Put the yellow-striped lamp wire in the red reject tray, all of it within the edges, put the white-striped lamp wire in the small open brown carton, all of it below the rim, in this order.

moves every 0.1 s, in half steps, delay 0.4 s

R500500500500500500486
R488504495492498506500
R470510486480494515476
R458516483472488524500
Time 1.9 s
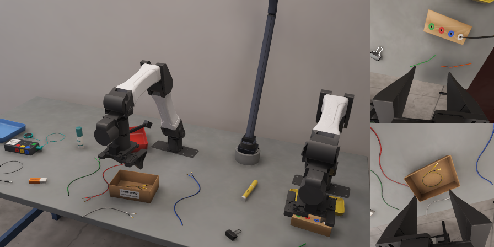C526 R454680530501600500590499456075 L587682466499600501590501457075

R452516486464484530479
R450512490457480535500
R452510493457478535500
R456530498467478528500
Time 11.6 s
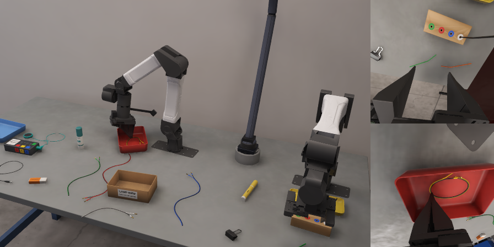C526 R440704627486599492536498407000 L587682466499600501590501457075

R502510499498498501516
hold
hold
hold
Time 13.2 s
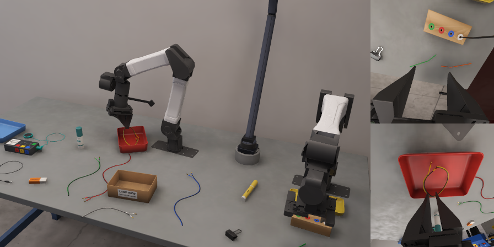C526 R436688621479598494540503409017 L587682466499600501590501457075

R477504346502510499500
R473502343
R471500342500510504503
R474500345501510502500
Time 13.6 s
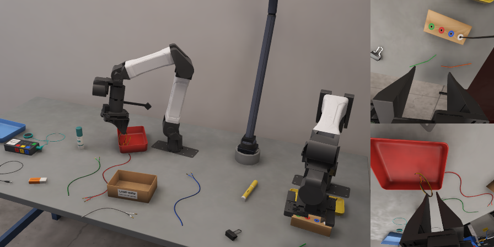C526 R436686600484598492547501412019 L587682466499600501590501457075

R480500348503508501500
R483500349504508498500
R491500352505506497500
R496504356507506496500
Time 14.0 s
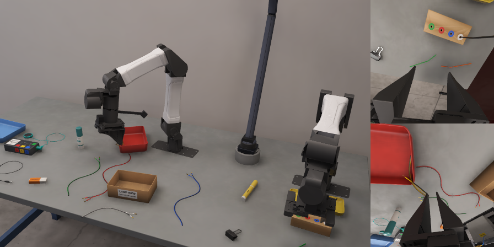C526 R434687577487599493549500413022 L587682466499600501590501457075

R499508359507504496503
R501510362509504495500
R500512365511502495500
R496510365511502495500
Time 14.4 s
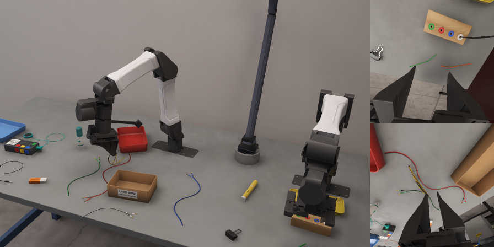C526 R432687558487599493550500413022 L587682466499600501590501457075

R491512365509500495500
R487520365505500497500
R483534367502500499500
R486554386
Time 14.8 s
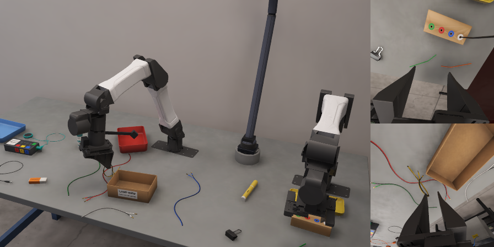C526 R430688535488599493552501414025 L587682466499600501590501457075

R491568408505502497500
R499564445
R506548477
hold
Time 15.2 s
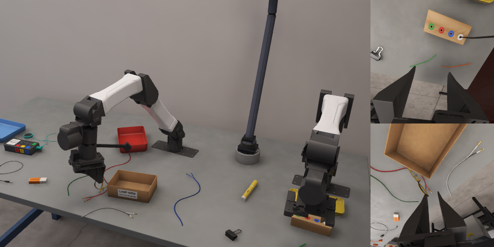C526 R427689517487599491553500415025 L587682466499600501590501457075

hold
hold
hold
hold
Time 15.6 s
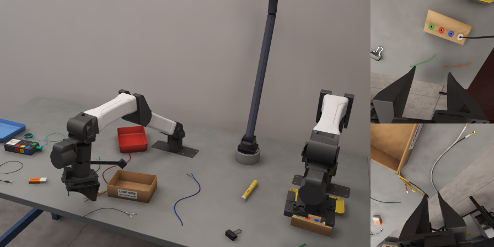C526 R425696504487599490554499416025 L587682466499600501590501457075

hold
R500510500503502501500
hold
hold
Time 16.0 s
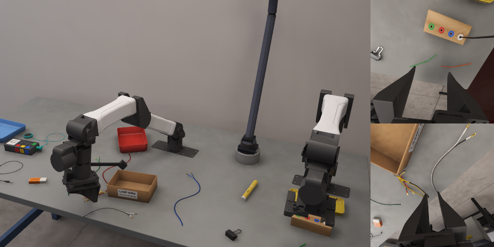C526 R426697505488599492553500415025 L587682466499600501590501457075

hold
hold
hold
hold
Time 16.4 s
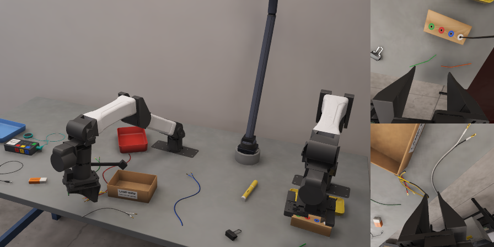C526 R426697505488599492553500415025 L587682466499600501590501457075

hold
hold
hold
hold
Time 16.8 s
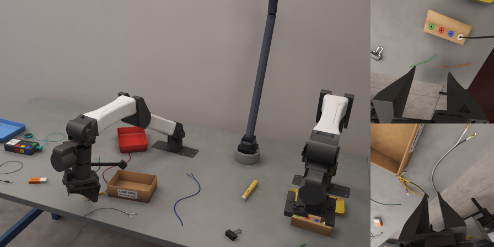C526 R426697505488599492553500415025 L587682466499600501590501457075

R492482506497500504500
R487454514490500507500
R484424522485500510500
R485390528478498514500
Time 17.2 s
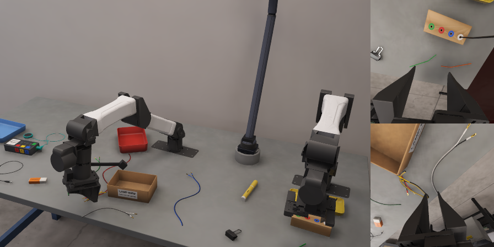C526 R426697505488599492553500415025 L587682466499600501590501457075

R474356529470498520500
R468338530463498524500
R473340543464498525500
R485356564470498520500
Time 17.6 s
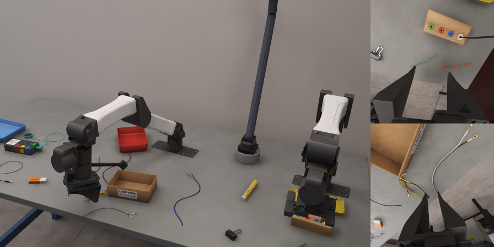C526 R426696507488599493553500415025 L587682466499600501590501457075

R503384593
R515412616488500506500
R526442635496502502500
R536466644501504497500
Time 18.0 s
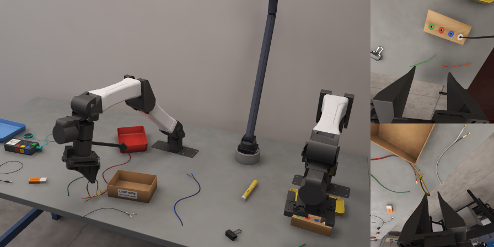C526 R423679511480596482552495415025 L587682466499600501590501457075

R545482652504506495500
R552492658507506492500
R555496660509506491500
R554496661509504491500
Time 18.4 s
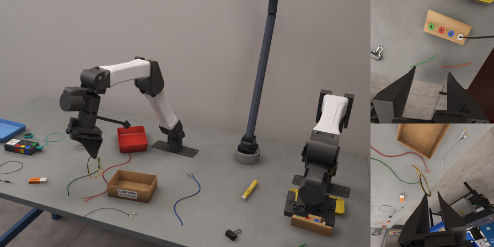C526 R424665525475594476551492414025 L587682466499600501590501457075

R554498661509504491500
R557502664510504488500
R560504660510502488500
R563506657511502486500
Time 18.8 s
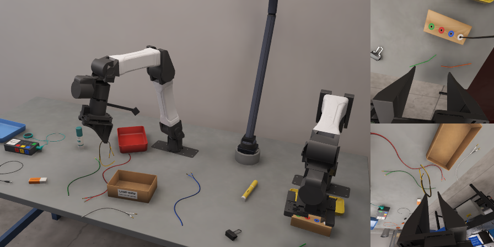C526 R430664549477596482546494411025 L587682466499600501590501457075

R564506651509500486500
R564506647509500486500
R561506644508498489500
R553506639508498494500
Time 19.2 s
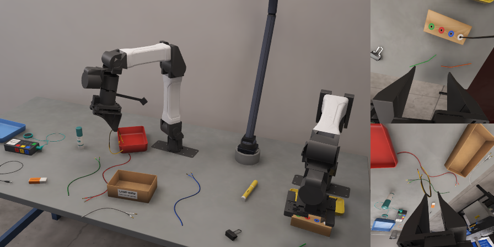C526 R435663568479597486541496409025 L587682466499600501590501457075

R542506622505494502500
R533506600503490510500
R524504569
hold
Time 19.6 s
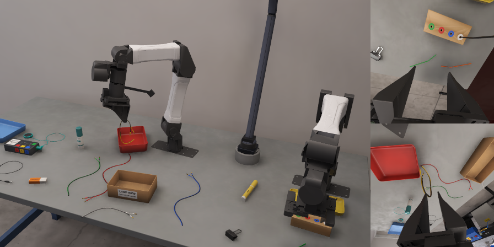C526 R441664588482598491535498406025 L587682466499600501590501457075

hold
hold
hold
hold
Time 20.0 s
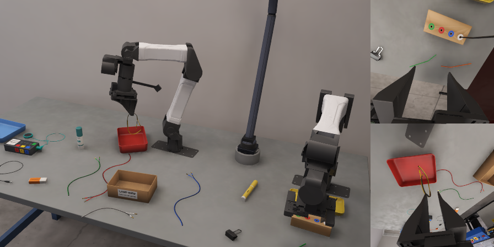C526 R446664605478597494532501405025 L587682466499600501590501457075

hold
hold
hold
hold
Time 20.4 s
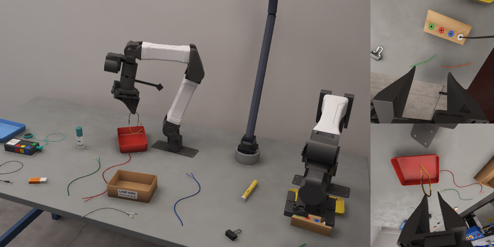C526 R446664606477597493536502407025 L587682466499600501590501457075

hold
hold
hold
hold
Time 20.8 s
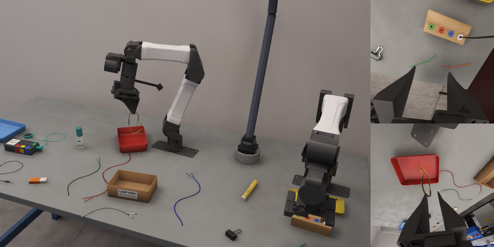C526 R446664606477597493537502407025 L587682466499600501590501457075

hold
hold
hold
hold
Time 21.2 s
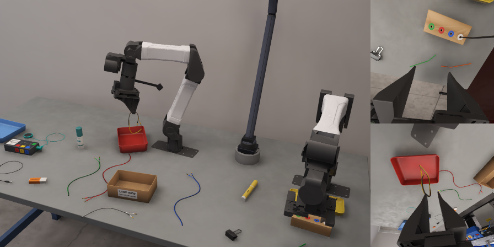C526 R446664606477597493537502407025 L587682466499600501590501457075

hold
hold
hold
hold
hold
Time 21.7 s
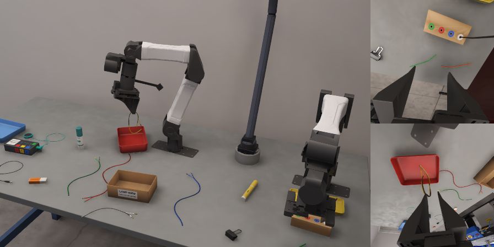C526 R446664606477597493537502407025 L587682466499600501590501457075

hold
hold
hold
hold
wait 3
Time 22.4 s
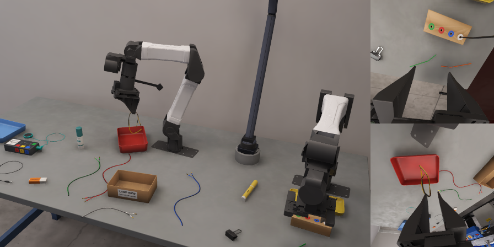C526 R446664606478597493537502407025 L587682466499600501590501457075

hold
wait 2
R492526497499500503500
R482550496
R479580498498500501500
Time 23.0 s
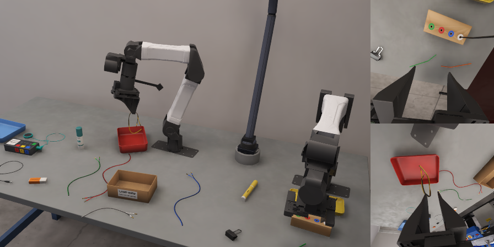C526 R446664606478597493537502407025 L587682466499600501590501457075

R478602500500500496500
R478608514499500494500
R478606527
R471598544499500498500
R465586559
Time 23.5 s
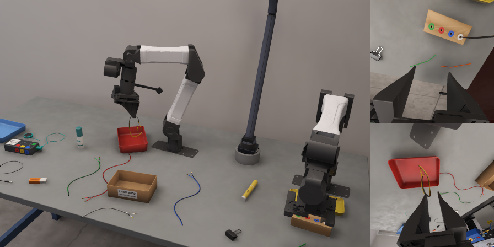C526 R446672606481598493537501407025 L587682466499600501590501457075

R462578562
R463576564
R469576558
R475578551499490507500
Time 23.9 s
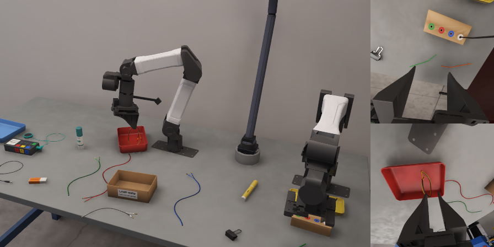C526 R446683609485599493535499406025 L587682466499600501590501457075

R481576541
R483572533498490505500
R486564525499492503500
R489558517
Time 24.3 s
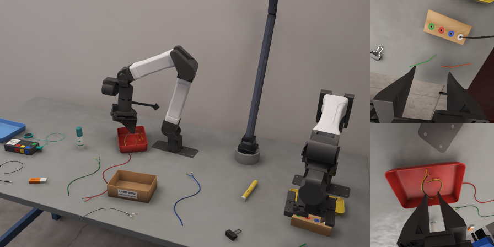C526 R443693618485599494533499406025 L587682466499600501590501457075

R492552511
R495544507498496501510
R493532508
R489524513499498503518
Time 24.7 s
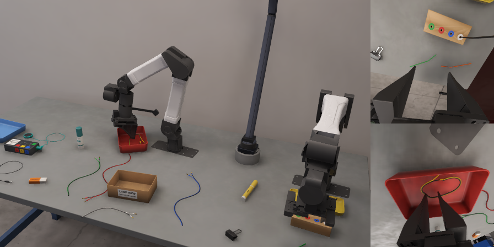C526 R442701622485599493535499406025 L587682466499600501590501457075

R487520518
R486514521500498500503
R489498514
R494480505
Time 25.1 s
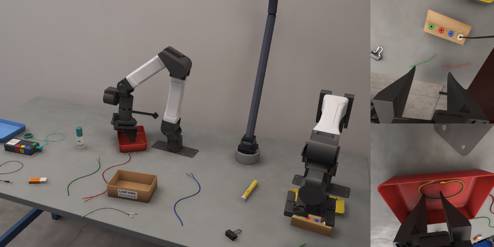C526 R442705623485599492536498407043 L587682466499600501590501457075

R495462498504496503500
R492450497505498506500
R492448497
hold
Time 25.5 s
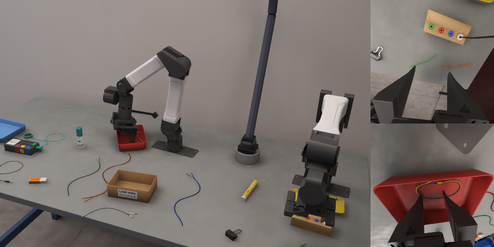C526 R441704624485598492535498406047 L587682466499600501590501457075

hold
hold
hold
hold
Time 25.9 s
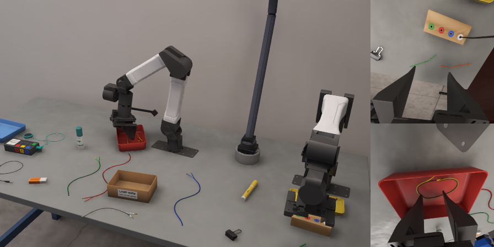C526 R440700624483598493537499407047 L587682466499600501590501457075

hold
hold
hold
hold
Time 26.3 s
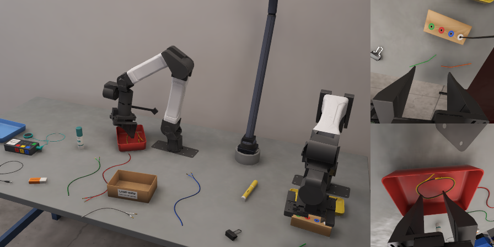C526 R441699623483598493537500407047 L587682466499600501590501457075

R509468495501500497494 L477490503490508507500
R524448490501500493486 L452480511482516514495
R528420485501500493500 L426466522472524521500
R527396482502500495494 L405450538466532526495
R527380477504494498500 L393438546459536530500
R527372473505486502496 L391434547458536533497
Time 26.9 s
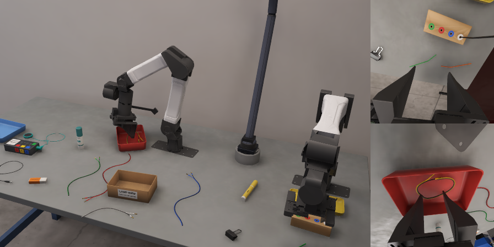C526 R441699623483598493537499407041 L587682466499600501590501457075

R527368470505480506500 L395438545457534531500
R527364466505476509497 L397442544457532531496
R525370456505472513500 L397446544457532531500
R522382442505468513500 L395448545459532534500
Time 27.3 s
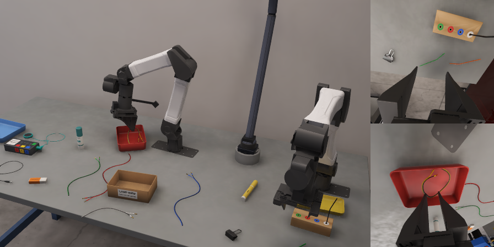C526 R442687621483598493539500408023 L576677471490599489583502445063

R521406415501460511500 L394450548462530540500
R523430392499454507500 L392454553466532544495
R528446371496452505500 L393458559468530548500
R536458360495454503500 L393460564472530550497
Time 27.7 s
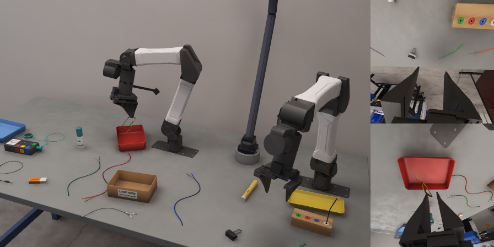C526 R442670617476597494547506412020 L562670479475594476572502431059

R549464360494456501500 L396462569473532552500
R560468363493460504500 L398464568473532552500
R572470369491462505500 L400464567471532553500
R580470376488464506500 L399464565468532552495
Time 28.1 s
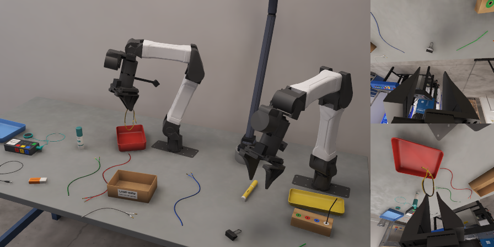C526 R443660602474596487567508426020 L550665487457585469561502420051

R589468385484464508500 L398464564468532552500
R595466391480464510500 L396464565468532552497
R594468393481462507500 L392470565473532552500
R587472390487462505500 L387478569479534551496
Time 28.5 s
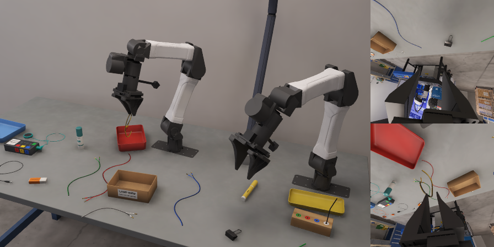C526 R449657584478595479583507444020 L540663496440574469549503413051

R582474384489462501500 L383484574483532554500
R577478378494462496500 L379486576488532556497
R568482378497464495500 L377494576489532557500
R560486386497470495500 L378500578491534556497
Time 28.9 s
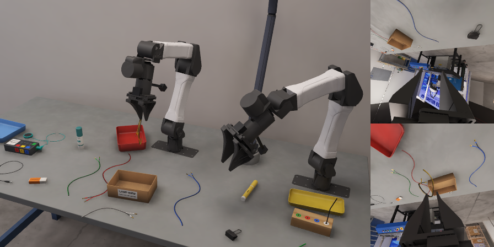C526 R463655568483594470594505465020 L529662506424559472535502406043

R548484401497480499500 L381498579489534557500
R534484417496490502500 L382490581488534560497
R522486442 L383482583488534560500
R509488461 L389478582489534557500
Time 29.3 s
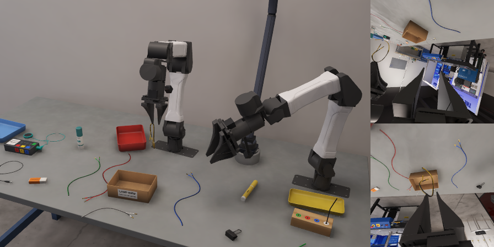C526 R476653552493594466599503488020 L514662517410539482520502402033

L414476564
L442476545493520535500
L465470527
hold
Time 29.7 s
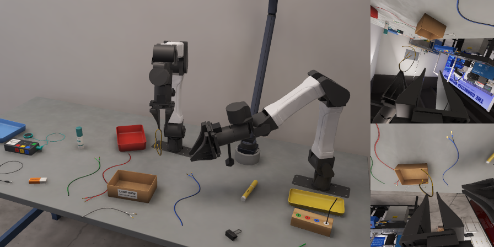C526 R481652542496594465600502496020 L501665526403522492509502400030

hold
hold
hold
hold
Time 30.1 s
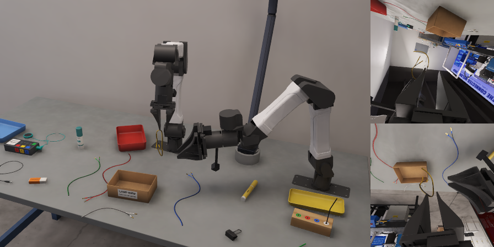C526 R481651541496594465600503495020 L492666533400509501499500400030

hold
hold
hold
hold
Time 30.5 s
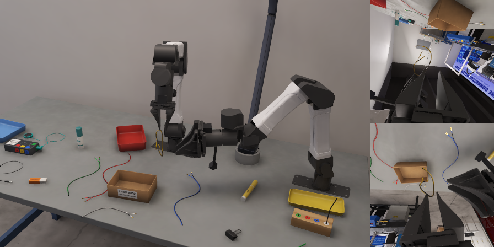C526 R481651541495594465600503495020 L491663533400504502498500400030

hold
hold
hold
L482498509497500499500
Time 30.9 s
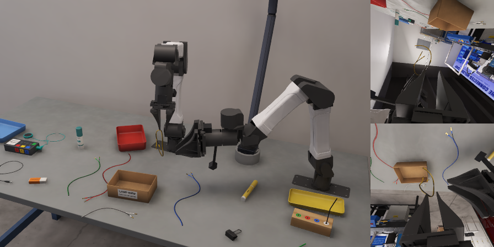C526 R481651541495594465600503495020 L491663533400504502498500400030

L471502510498498496497
L457500513
L446498514
L445502510
